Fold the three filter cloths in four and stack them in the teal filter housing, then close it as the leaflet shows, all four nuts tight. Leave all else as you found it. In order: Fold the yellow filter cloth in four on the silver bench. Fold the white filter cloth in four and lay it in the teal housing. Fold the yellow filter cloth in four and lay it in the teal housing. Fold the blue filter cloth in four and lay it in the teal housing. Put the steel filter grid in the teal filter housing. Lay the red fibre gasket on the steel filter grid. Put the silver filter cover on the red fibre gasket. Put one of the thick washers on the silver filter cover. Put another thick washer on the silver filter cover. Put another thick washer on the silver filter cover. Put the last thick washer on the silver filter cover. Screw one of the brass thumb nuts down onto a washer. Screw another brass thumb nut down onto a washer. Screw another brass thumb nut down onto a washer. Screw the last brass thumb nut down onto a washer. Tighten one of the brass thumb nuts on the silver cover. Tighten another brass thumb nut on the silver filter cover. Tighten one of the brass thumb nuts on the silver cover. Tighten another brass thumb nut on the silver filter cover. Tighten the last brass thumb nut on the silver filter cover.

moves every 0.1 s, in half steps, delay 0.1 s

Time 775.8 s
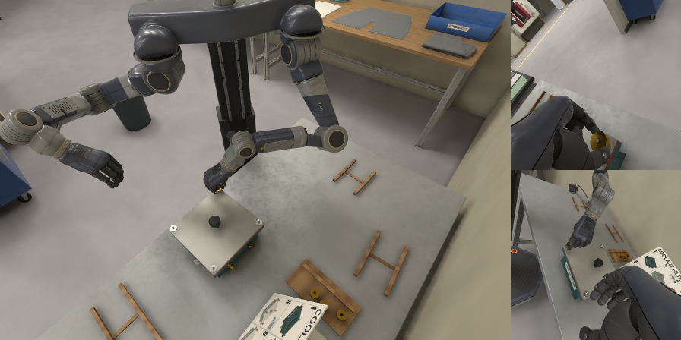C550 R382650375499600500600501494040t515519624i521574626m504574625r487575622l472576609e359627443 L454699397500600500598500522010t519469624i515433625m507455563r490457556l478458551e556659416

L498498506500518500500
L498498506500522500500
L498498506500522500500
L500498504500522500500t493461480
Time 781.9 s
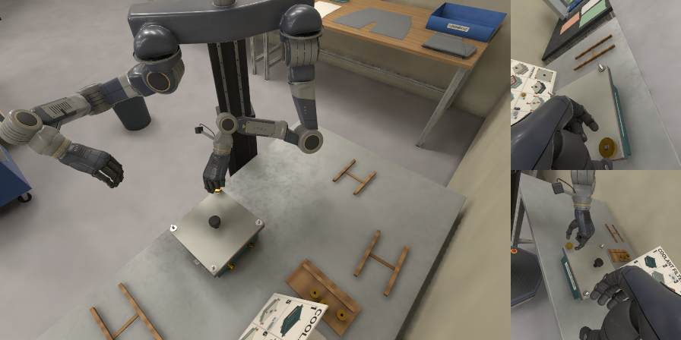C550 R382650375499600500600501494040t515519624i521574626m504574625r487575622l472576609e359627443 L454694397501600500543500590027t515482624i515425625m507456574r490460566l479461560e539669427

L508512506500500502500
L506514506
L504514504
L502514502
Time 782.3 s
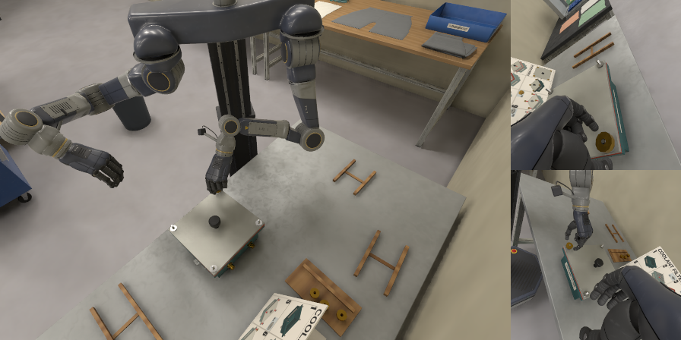C550 R382650376499600500600501494040t515519624i521574626m504574625r487575622l472576609e359627443 L455697397500600500543500590027t515482624i515425625m507456574r490460566l479461560e541671431

L502510502
L502506504
L502504504
hold
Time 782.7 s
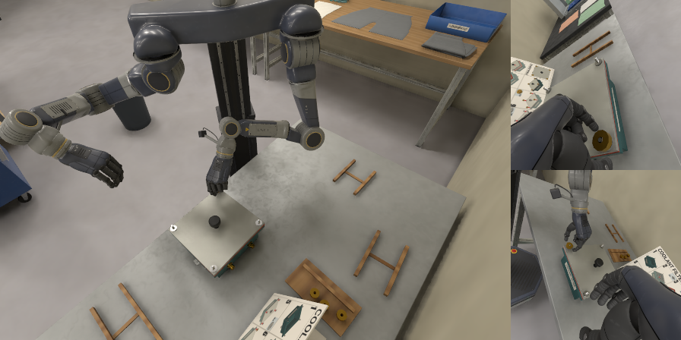C550 R382650375499600500600501494040t515519624i521574626m504574625r487575622l472576609e359627443 L455699397500600500544500590027t515482624i515425625m507456574r490460566l479461560e542671433

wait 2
Lt500495500i500504500
L502498502
Lt500495500i500504500
Lt500495500i500504500
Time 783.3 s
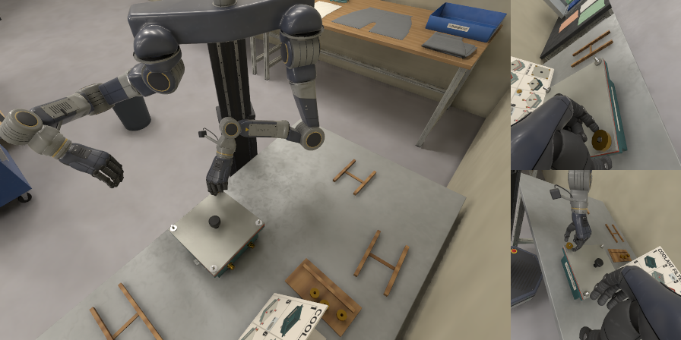C550 R382650375499600500600501494040t515519624i521574626m504574625r487575622l472576609e359627443 L455699397500600500543500590022t515479625i515428625m507456574r490460566l479461560e542671433

Lt500496500i500504500
Lt500495500i500504500
Lt500495500i500499500
Lt500495500i500499500
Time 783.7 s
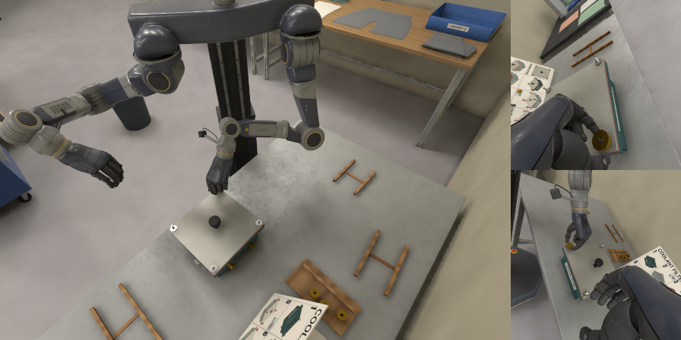C550 R382650375499600500600501494040t515519624i521574626m504574625r487575622l472576609e359627443 L455699397500600500543500590015t515474625i515431625m507456574r490460566l479461560e542671433

Lt500495499i500506499
Lt501485495i502516496m500500497r500500498l500500498
Lt502482494i503520495r500500497l501500497
Lt502482494m500500497r500500497
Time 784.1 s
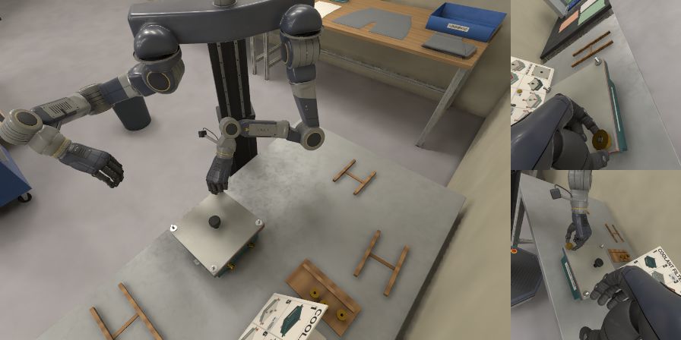C550 R382650376499600500600501494040t515519624i521574626m504574625r487575622l472576609e359627443 L455699397500600500543500590011t515470624i515432625m507456573r490460565l479461559e542671433

Lt502481493i502519494m500500497r500500497l501499497
Lt502484495i502515495m500500497r500500497
Lt502485496i502514496m500500497r500500497l500500498
Lm500500497r500500497l500500498
Lm500500497l500500498
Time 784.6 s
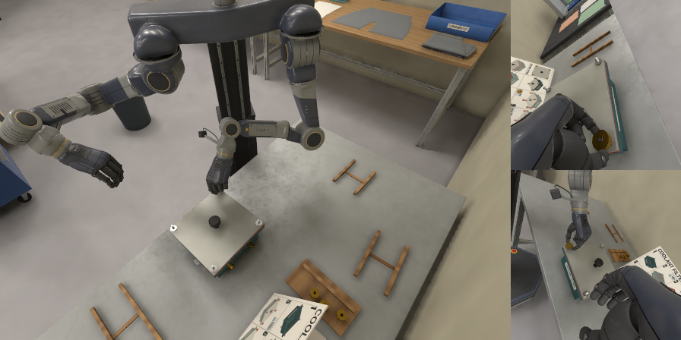C550 R382650375499600500600501494040t515519624i521574626m504574625r487575622l472576609e359627443 L455699397500600500543500590011t514470624i515433625m507456568r490460560l479460555e542671433

Lm500500497r500499497l500499498
hold
Lm500499497l500499498
hold
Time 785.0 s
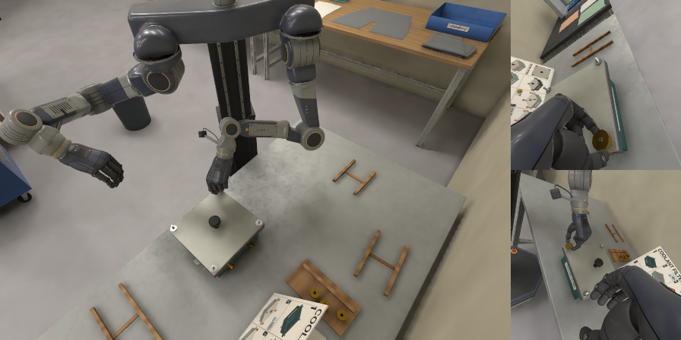C550 R382650375499600500600501494040t515519624i521574626m504574625r487575622l472576609e359627443 L455699397500600500543500590011t514470624i515433625m507456565r490460557l478459552e542671433

Lr500499499l500499499
hold
L502500502500504500500
L502500502500508500500r499498499
L502500502500510500500
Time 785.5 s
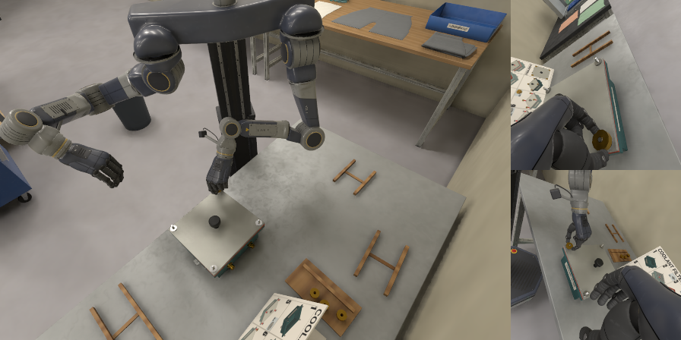C550 R382650375499600500600501494040t515519624i521574626m504574625r487575622l472576609e359627443 L455699397500600500544500590011t515470624i515433625m507455563r490459556l478458551e542671433

L500500502500512500500
L500498504500512500500e510494488
L500498504500512500500
L500500502500512500500t503482494i503518494
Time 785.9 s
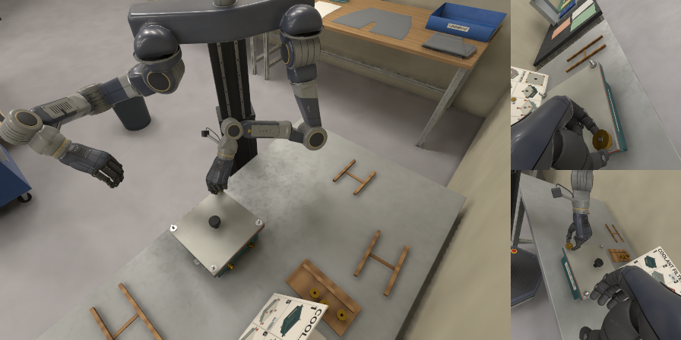C550 R382650375499600500600501494040t515519624i521574626m504574625r487575622l472576609e359627443 L455699397500600500552500586011t515470624i515433625m507455563r490457556l478458551e544670432

L500500504500512500500t503479493i504521493
L500498504500512502500t502476491i504524492
L500498504500512502500t502473489i504527490
L498498504500512500500t502470487i505529488
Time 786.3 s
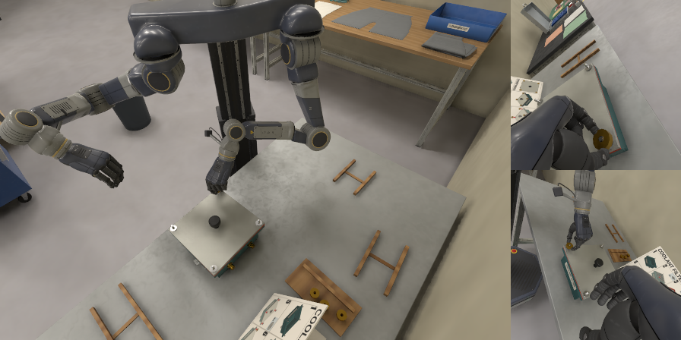C550 R382650375499600500600501494040t515519624i521574626m504574625r487575622l472576609e359627443 L455699397500600500558500582010t516469624i515434625m507455563r490457556l478458551e546669430

L498498506500512500500t503470487i506531487
L498498506500510502500
hold
hold
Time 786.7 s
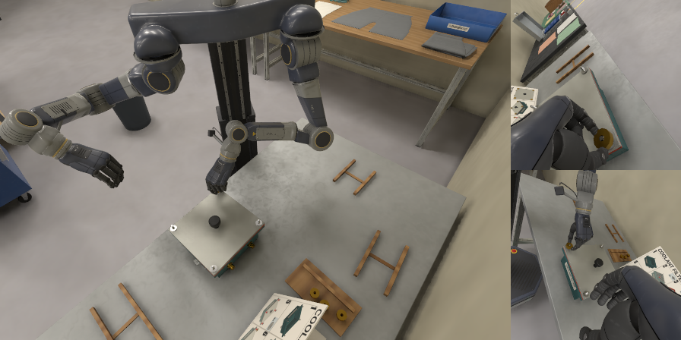C550 R382650375499600500600501494040t515519624i521574626m504574625r487575622l472576609e359627443 L456699396500600500565500576008t515468624i515435625m507455563r490457556l478458551e548668429

L494498508500506500500
L492498510500510500500
L492498510500512500500
L490498512502514502500
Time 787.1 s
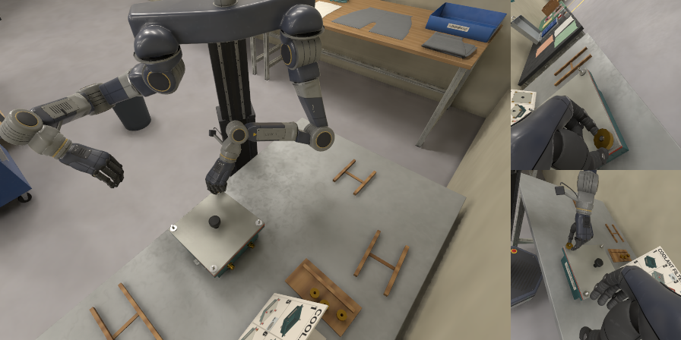C550 R383650375499600500600501494040t515519624i521574626m504574625r487575622l472576609e359627443 L456699396500600499567500574008t515468624i515435625m507455563r490457556l478458551e549668428

L490498512502514502500
L490498512500514502500
L490498512500514502500
L490498512502514502500
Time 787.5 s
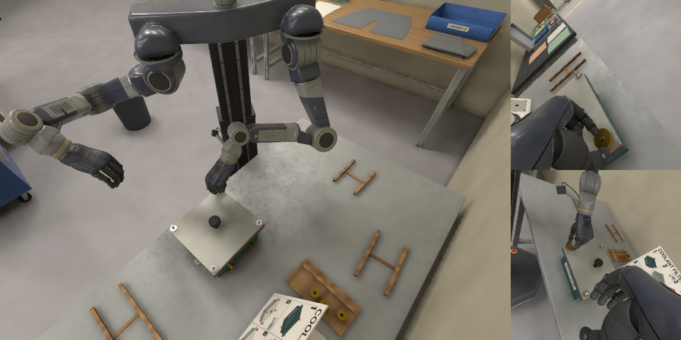C550 R383650375499600500600501494040t515519624i521574626m504574625r487575622l472576609e359627443 L456699396500600499573500568008t517468624i515435625m507455563r490457556l478458551e550667426

L490498512502510502500
L491498514
Lt500470487
hold
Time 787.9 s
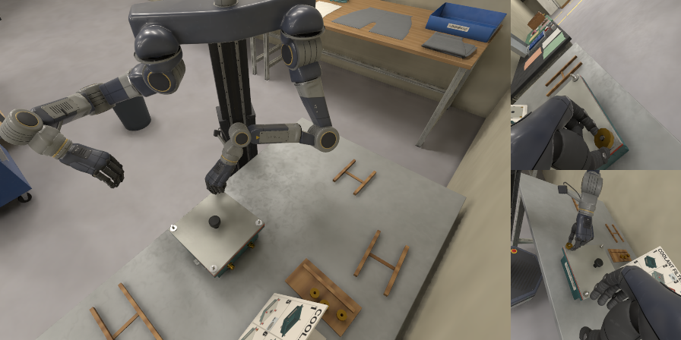C550 R383650375499600500600501494040t515519624i521574626m504574625r487575622l472576609e359627443 L456699396500600499576500564008t517468624i515435625m507455563r490457556l478458551e551666424

Lt501465483i507534483
L489498514502508502500t502461479i508538479
L489498514502514502500t502460479i508539479
L487498517500516502500i508539478
L487498519500516502500
L485498519502516502500
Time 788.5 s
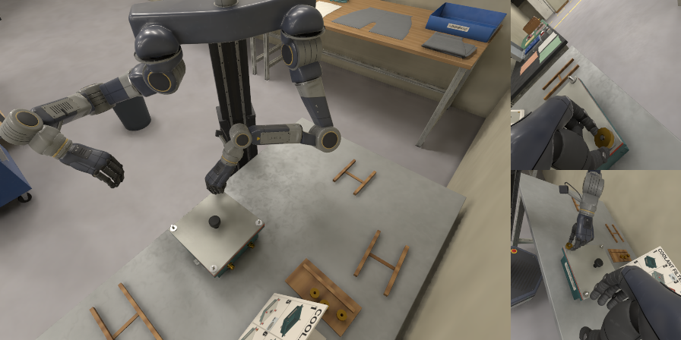C550 R383650375499600500600501494040t515519624i521574626m504574625r487575622l472576609e359627443 L456699396501600499580500560008t517468624i515436625m507455563r490457556l478458551e552665423

L485498519502516502500
L485498519502516502500t503460478i508539479e505488480
L485498519502516504500
hold
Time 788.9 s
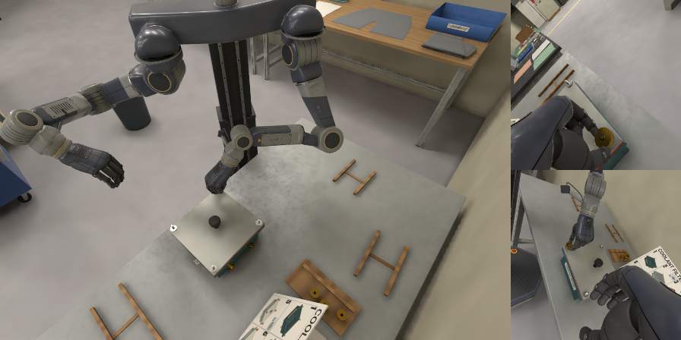C550 R383650375499600500600501494040t515519624i521574626m504574625r487575622l472576609e359627444 L456699396501600499585500553008t519468624i515436624m507455563r490457556l478458551e553663420

hold
L485498521502506502500
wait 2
L483498523502506502500
L481498525502508502500
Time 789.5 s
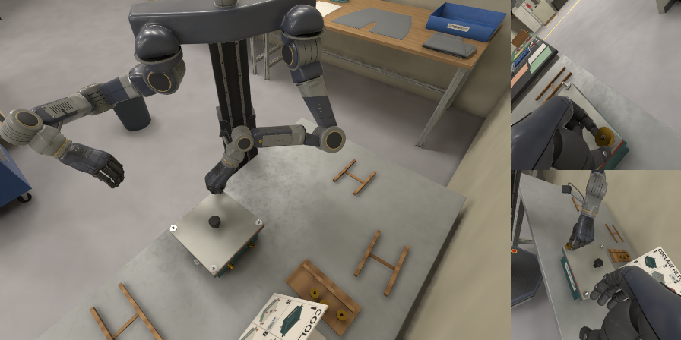C550 R383650375499600500600501494040t515519624i521574626m504574625r487575622l472576609e359627444 L456699395501600499586500551007t520468624i515436624m507455563r490457556l478458551e554662419

L479498527502510502500
L479498531502510504500
L477498533504510504500
L475498535504510504500
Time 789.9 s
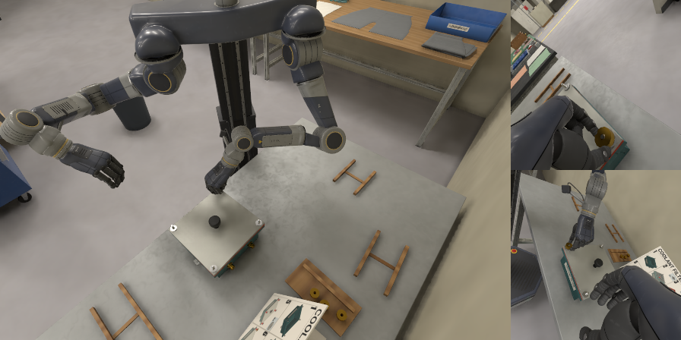C550 R383650375499600500600501494040t515519624i521574626m504574625r487575622l472576609e359627444 L456699395501600498587500549008t520468624i515436625m507455563r490457556l478458551e554661418

L475498535504510504500
L475498535504510504500
L475498535504512504500
L477498535504512504500
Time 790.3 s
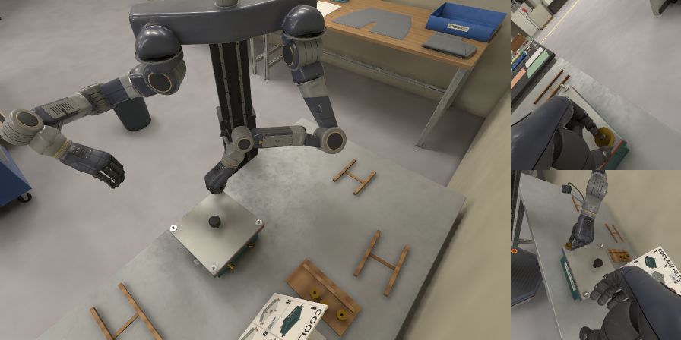C550 R383650375499600500600501494040t515519624i521574626m504574625r487575622l472576609e359627444 L456699395501600498588500547008t520468624i515436625m507455563r490457556l478458551e554661418

hold
L475498535504510502500
hold
L477498535504510504500
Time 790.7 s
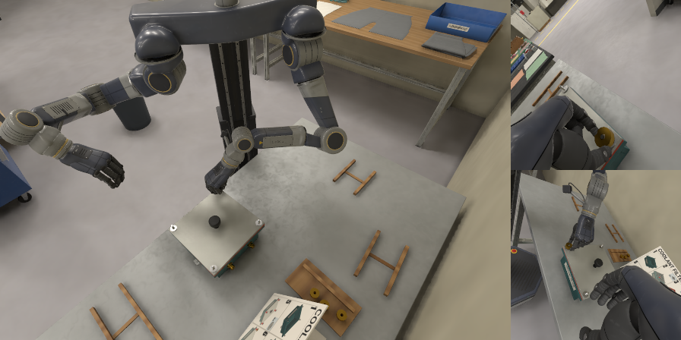C550 R383650375499600500600501494040t515519624i521574626m504574625r487575622l472576609e359627444 L456699395501600498589499545008t521468624i515436625m507455563r490457556l478458551e554661417

hold
hold
hold
L481498531t499466483i506533484
L485498527t498473488i505526489
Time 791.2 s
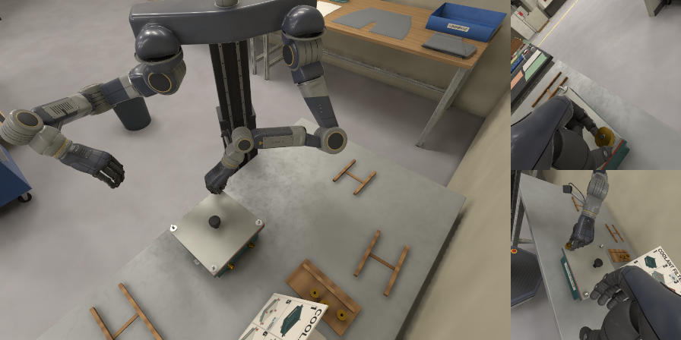C550 R383650375499600500600501494040t515519624i521574626m504574625r487575622l472576609e359627444 L456699395501600498590500544008t521468624i515436625m507455563r490457556l478458551e555660417

L489498522t497479492i504520493
L493498518t496483494i503517495
L497498514t496485496i503514496
L498498510t495488496i502513496
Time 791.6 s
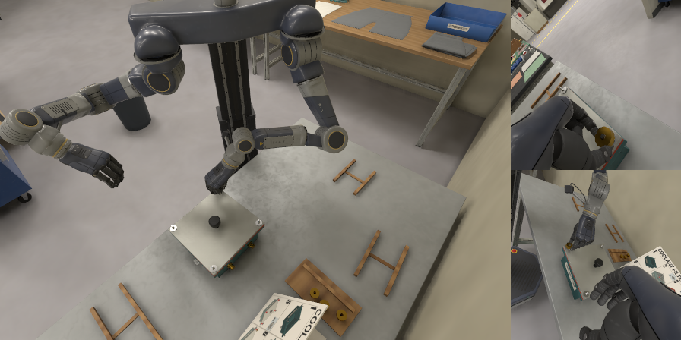C550 R382650375499600500600501494040t515519624i521574626m504574625r487575622l472576609e359627444 L456699395501600499590500543009t521468624i515435625m507455563r490457556l478458551e556660417

L498498510t496489497i502512497
Lt502494498i502510497
Lt504495499i502509498
Lt504496499i501508498
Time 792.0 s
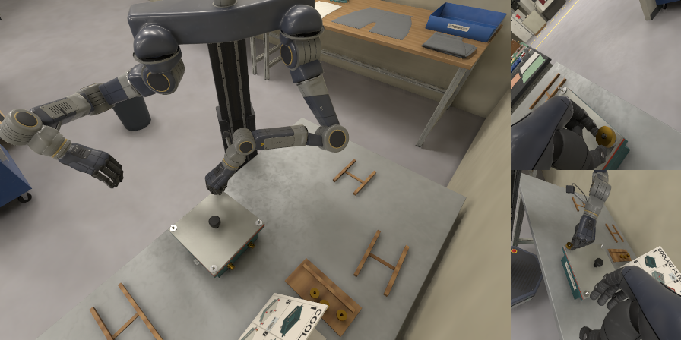C550 R382650375499600500600501494040t515519624i521574626m504574625r487575622l472576609e359627444 L456699395500600499591500542005t516465623i515436625m507455563r490457556l478458551e557659416

L502498504500500500500t504496499
hold
Lt504494498i502510497
hold
L502500502500500500500i501509498
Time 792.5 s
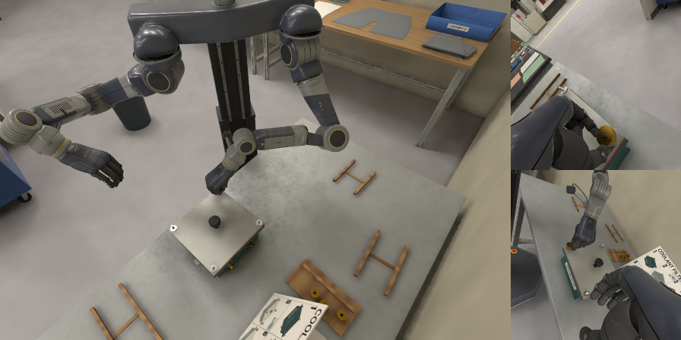C550 R382650376499600500600501494040t515519624i521574626m504574625r487575622l472576609e359627444 L456699395500600499591500542005t517465623i515436625m507455563r490457556l478458551e557659416

hold
hold
L500498506t503493499
L502500502
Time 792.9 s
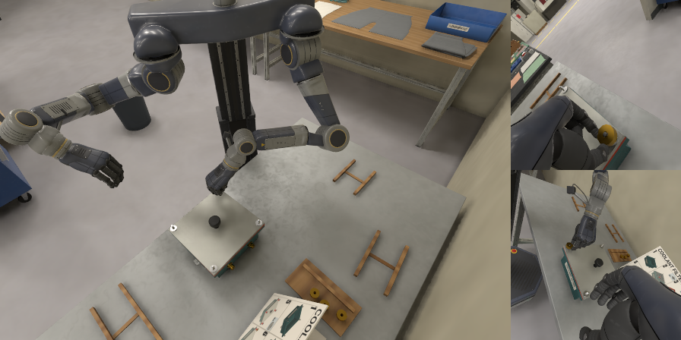C550 R382650375499600500600501494040t515519624i521574626m504574625r487575622l472576609e359627443 L456699394500600499591500542003t519465623i515438625m507455562r490457556l478458551e557659416

Li501508498
L500500504t502492498i501508498
Li501508498
hold
Lt501496499i500504499
Lt500499500i500501500
Lt500501500i500498500
Lt501503500i500497500
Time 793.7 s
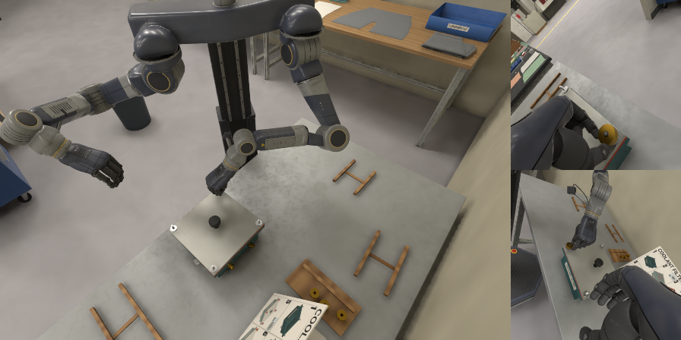C550 R382650375499600500600501494040t515519624i521574626m504574625r487575622l472576609e359627443 L457699394500600499591500542003t519464624i515438625m507455562r490457556l478458551e557659416

Lt501504500i500496500
Lt500510500i500492500m500500502r500501502l500501501
Lt498515500i500488500m500501506r500502504l501502503
L502498502t497511500i500491500r500501503l501502506
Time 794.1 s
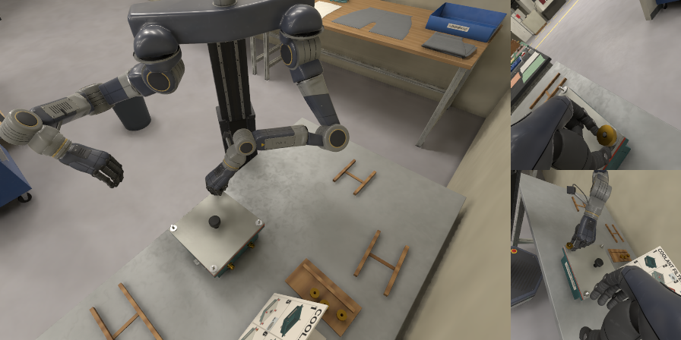C550 R382650376499600500600501494040t515519624i521574626m504574625r487575622l472576609e359627443 L456699394500600500591500542014t519472624i515431625m507455564r490458557l478459552e557659416

Lt497506500i500497500m499500506r500501506l500501504
Lm499500506l500500502
Lr500500504l500500502
Lt499500500r500500502
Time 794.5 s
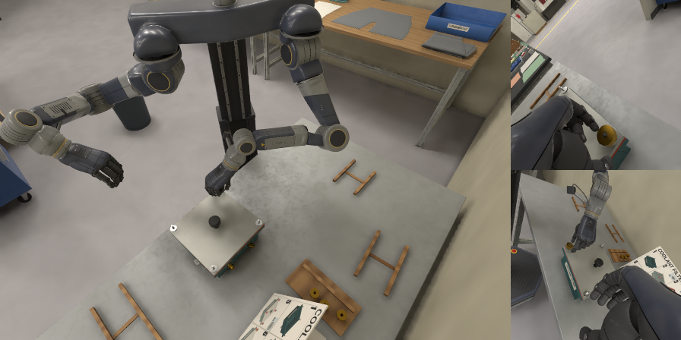C550 R382650375499600500600501494040t515519624i521574626m504574625r487575622l472576609e359627443 L456699394500600499591500542025t516481624i515426625m506456572r490459563l478460556e557659416

Lm500500501r500500502
Lm500500501l501500501
Ll501500501
Lr500500501
Ll500501501
L500492506500502500500
L498476512502504502500
L499462514
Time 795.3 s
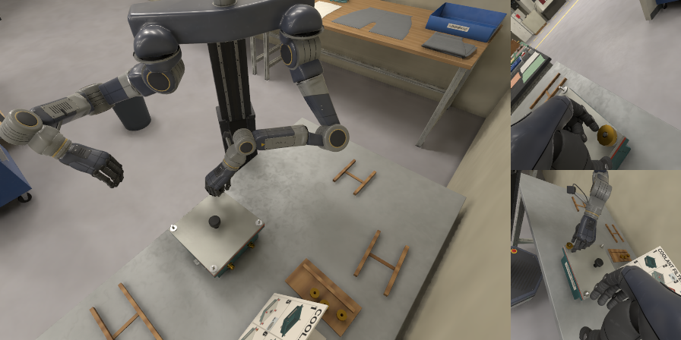C550 R382650375499600500600501494040t515519624i521574626m504574625r487575622l472576609e359627443 L456699395500600500591500542025t515481624i515426625m506456574r490459566l478461559e557659416

L502460508500498500500
L514464493500492500500
L533470477500484500500
L552478460500474500500
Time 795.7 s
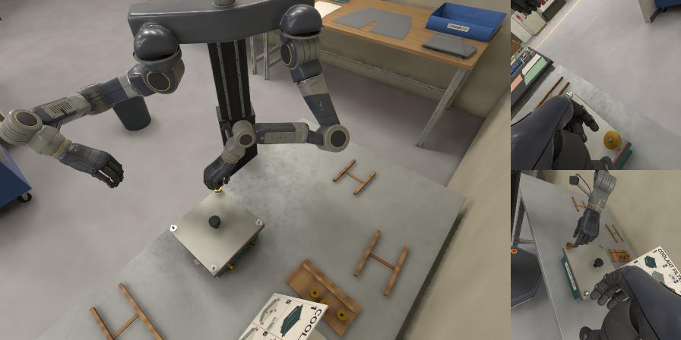C550 R382650376499600500600501494040t515519624i521574626m504574625r487575622l472576609e359627443 L457691395500600500590500543025t515481624i515426625m506456574r490459566l478461559e557658414

L566484447500466500500
L572490443500464500500e537496527
L570492443500468500500
L566496443500474500500
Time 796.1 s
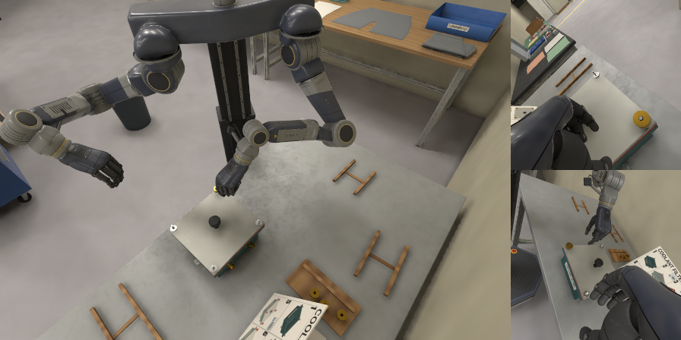C550 R382650376499600500600501494040t515519624i521574626m504574625r487575622l472576609e359627443 L470687384499600500578501563025t515481624i515426625m506456574r490459566l478461559e564658420

L560500446500476500500
L556502446500478500500
L556504444500480500500
L556504442500480498500
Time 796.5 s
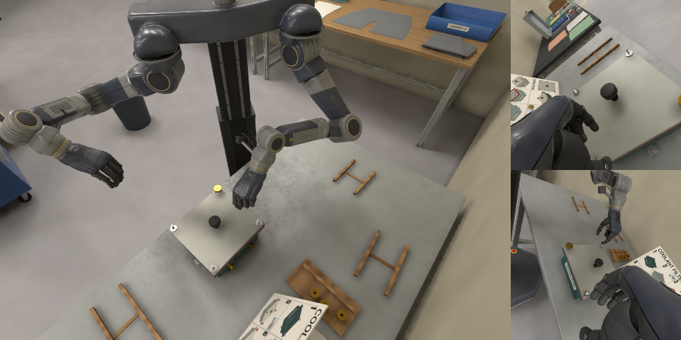C550 R382650376499600500600501494040t515519624i521574626m504574625r487575622l472576609e359627443 L483687371499600501565500576025t515481624i515426625m506456574r490459566l478461559e569657424

L556506442500482498500e514490497
L554506442498482500500e514488495
L554506440498482500500
L554508440500484500500
